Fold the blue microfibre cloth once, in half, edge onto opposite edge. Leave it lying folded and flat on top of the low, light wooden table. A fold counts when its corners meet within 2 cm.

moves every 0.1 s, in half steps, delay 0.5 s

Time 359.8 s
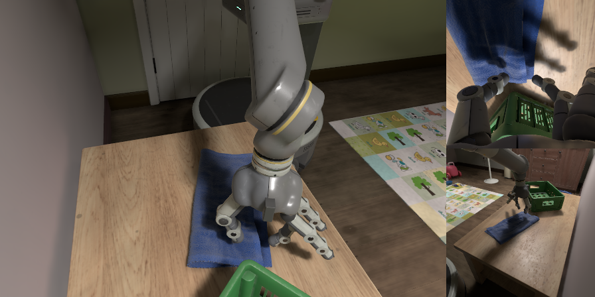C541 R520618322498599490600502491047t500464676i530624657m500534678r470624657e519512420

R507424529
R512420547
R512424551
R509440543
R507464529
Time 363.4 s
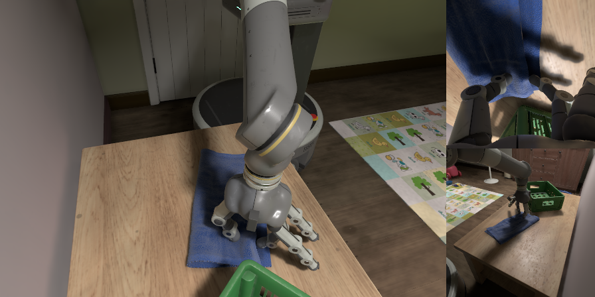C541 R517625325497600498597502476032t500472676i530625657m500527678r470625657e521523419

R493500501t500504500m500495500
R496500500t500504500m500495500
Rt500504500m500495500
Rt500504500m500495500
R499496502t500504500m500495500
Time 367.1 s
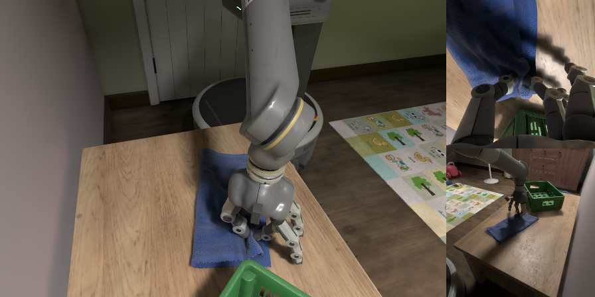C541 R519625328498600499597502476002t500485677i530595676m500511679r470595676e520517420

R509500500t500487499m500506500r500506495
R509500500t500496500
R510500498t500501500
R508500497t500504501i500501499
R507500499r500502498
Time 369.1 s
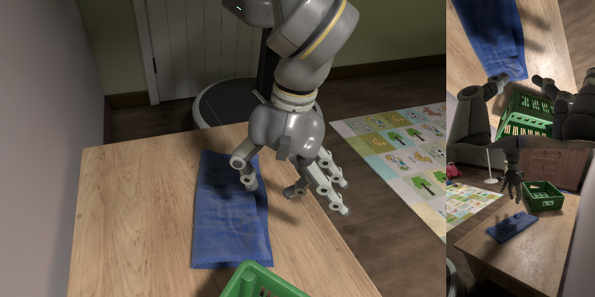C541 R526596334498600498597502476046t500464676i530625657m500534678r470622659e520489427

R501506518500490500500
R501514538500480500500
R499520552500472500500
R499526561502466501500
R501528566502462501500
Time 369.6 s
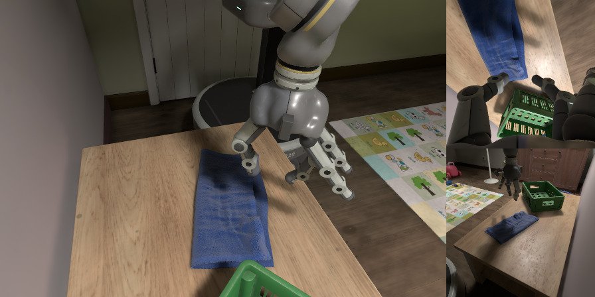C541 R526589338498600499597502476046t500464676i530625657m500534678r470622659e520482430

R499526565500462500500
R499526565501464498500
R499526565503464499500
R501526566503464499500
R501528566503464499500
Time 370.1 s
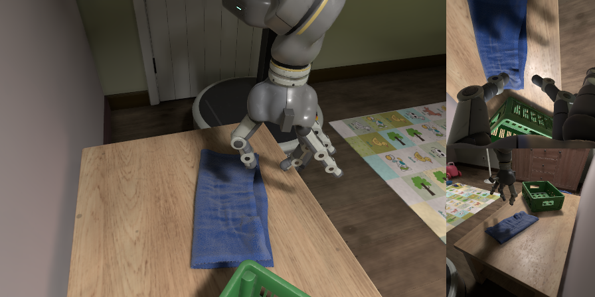C541 R526595350498600499600502500046t500464676i530625657m500534678r470622659e517475434

R498528567502464501500
R500530568500464500500
R501534566501464498500
R500540559503466499500
R500550539502476501500
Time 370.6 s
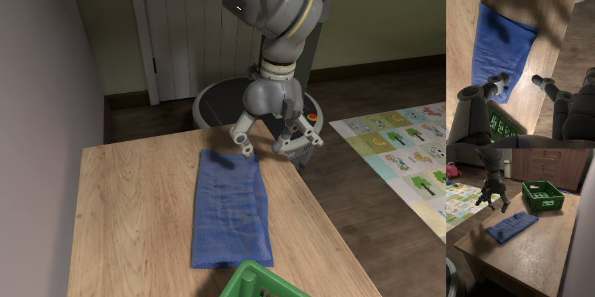C541 R526601367499600499595502532046t500464676i530625657m500534678r470622659e511468441

R501556522500488500500
R500550511
R498540504
R500532500
R500526500
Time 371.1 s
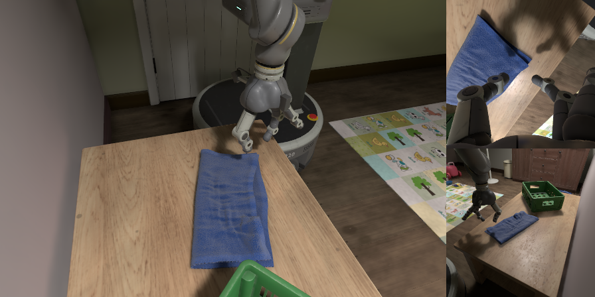C541 R526612386499600499576501565046t500464676i530625657m500534678r470622659e506465444

R501512498500500500500
hold
hold
R499500497501500498500t500504500m500496500r500502498
R499500497t500505500m500495500
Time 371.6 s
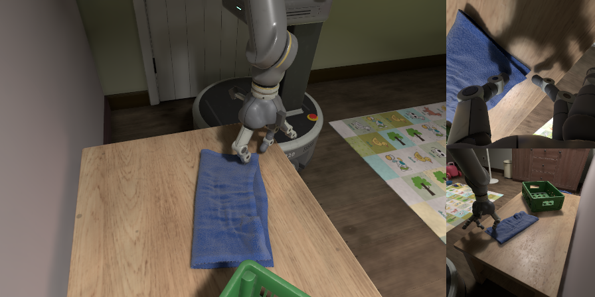C541 R526624388499600499574501567046t500464676i530625657m500534678r470622659e507472439

R497498497501500498500t500505500m500495500
R495498496t500505500m500495500
R492500494t500505500m500495500
R494500495t500505500m500495500
R494500495t500505500m500495500
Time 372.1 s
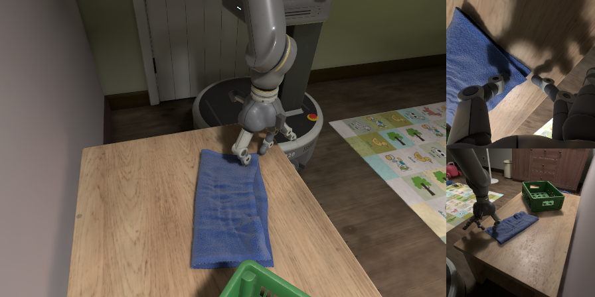C541 R526625387500600500574500567043t500466676i530625657m500532678r470622660e506473438

R494500495t500505500m500495500
R494500495t500505500m500495500
R494500493t500505500m500495500
R494502493t500505500m500495500
R494502495t500505500m500495500
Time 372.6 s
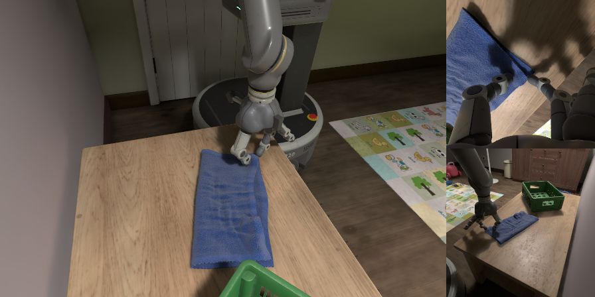C541 R525625386501600500574500567029t500473676i530625657m500525678r470621660e504474438

R494500495t500504500m500495500
R494498495t500504500m500495500
R495500498t500504501m500494500
R498500499t500504500m500494499
Rt500505500m500493499
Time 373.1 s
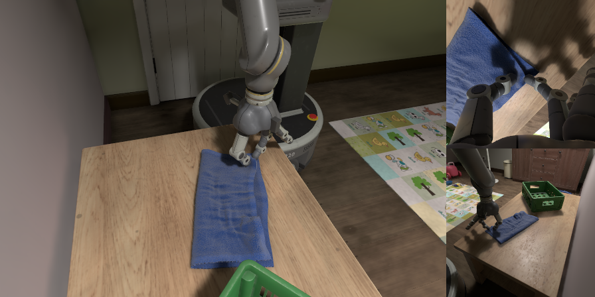C541 R523625384501600500574500567013t500481676i530625657m500517678r470621660e503475438

R500498500t500506500m500493499
R498486499t500503499i500499500m500494498
R495474496t500508497i500496503m500487495r500501499
R495468496t500512494i500493506m500481491r500496503
R495470496t500513494i500492506m500480491r500493506
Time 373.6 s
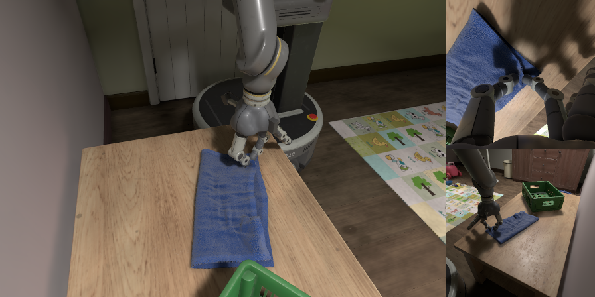C541 R522625383501600500574500567004t500485676i530625657m500513679r470621660e502476438

R496482498i500492506r500493506
Ri500492506r500495504
Ri500492505r500495503
Ri500492505r500497502
Rt500512495i500492505m500481492r500497502
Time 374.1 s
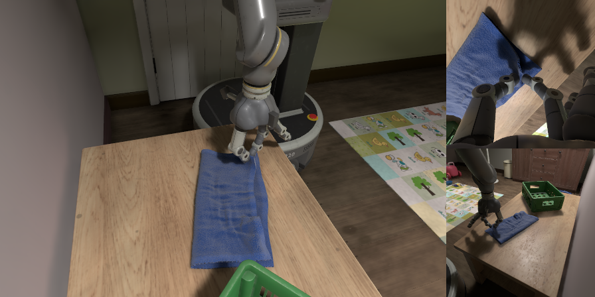C541 R521619383501600500574500567002t500486677i530620661m500512679r470617664e502473440

R499500506i500492505m500482492r500495503
R499500513i500492504r500497502
R497498516t500511496i500491504r500498501
R495498515m500483493r500498501
R496500514i500496502
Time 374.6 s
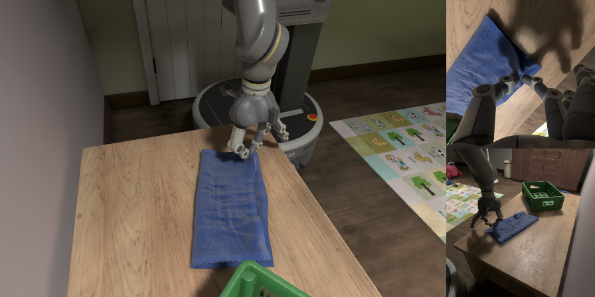C541 R521618383501600500574500567002t500486677i530607669m500512679r470609669e501472441

R498500514r500498501
R500500511r500498501
Rr500498501
R500500500502500501500r500498501
Rr500498501
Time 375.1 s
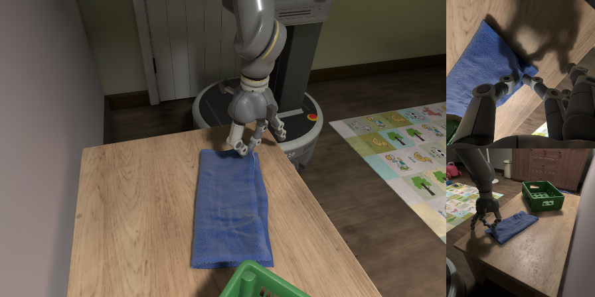C541 R520618386501600500574500567002t500486677i530596675m500512679r470605672e501470442

Rr500498501
Rt500510496m500484493
Rt500503497i500508496m500493495r500505497
Rt500489499i500520489m500509498r500514491
Rt500480499i500523486m500520499r500516489
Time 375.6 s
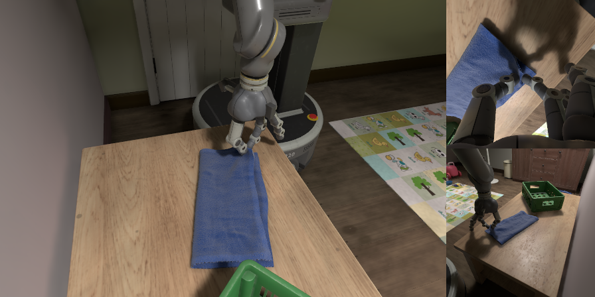C541 R520618388500600500574500567002t500486677i530594676m500512680r470601674e501469443

Rt500478500i500519487m500522500r500516489
Rt500485500i500512490m500515500r500513490
Rt500493500i500508494m500506500r500508493
Rt500498500
Rr500503497
hold
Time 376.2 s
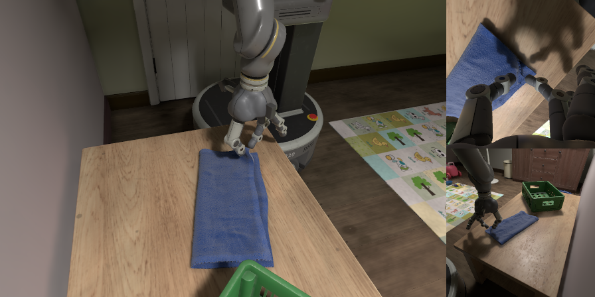C541 R520618388500600501574499567026t500474676i530615665m500524678r470614666e501469443

hold
hold
R500496500r500504496
R500474500e505482513
R501450498e505468524
R502434490e503464528
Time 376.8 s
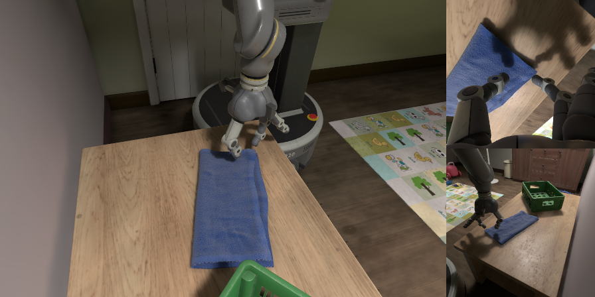C541 R520618388500600501574499567046t500464676i530624657m500534678r470622659e501469443

R505428478e504468526
R509424460e507478519
R513422447
R513434451
R511450461
R505476480
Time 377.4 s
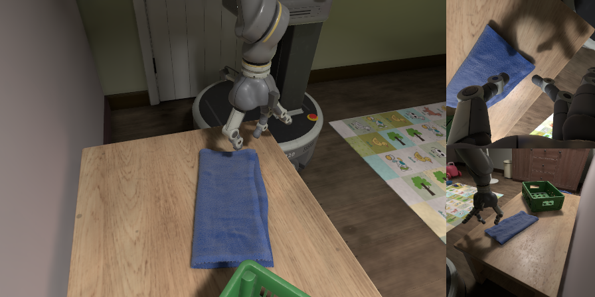C541 R520609387500600500574500567046t500464676i530624658m500534678r470622659e502464447

R501494494
hold
hold
hold
hold
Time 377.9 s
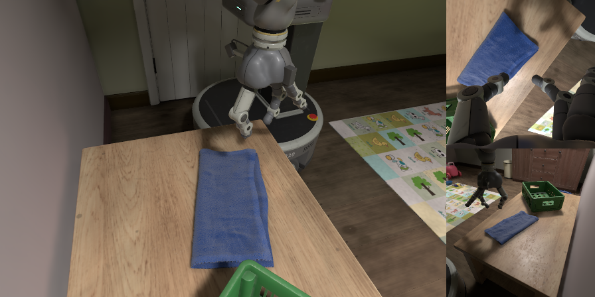C541 R523590375500600501574499567046t500464676i530624658m500534678r470622659e504460450

hold
hold
hold
hold
hold
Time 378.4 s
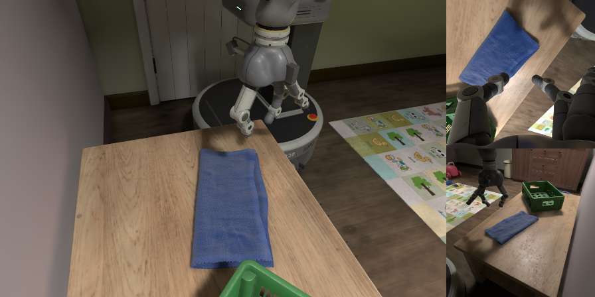C541 R523589374500600501574499567046t500464676i530624658m500534678r470622659e504460450

hold
hold
hold
hold
hold
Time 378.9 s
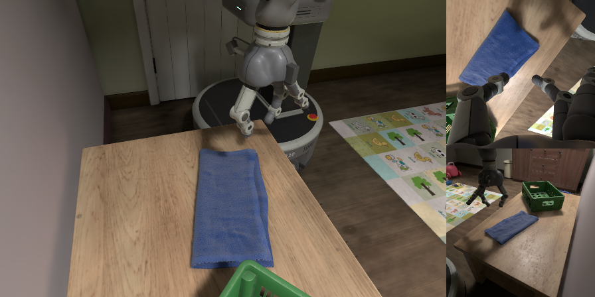C541 R523589374500600501574499567046t500464676i530624658m500534678r470622659e504460450

done
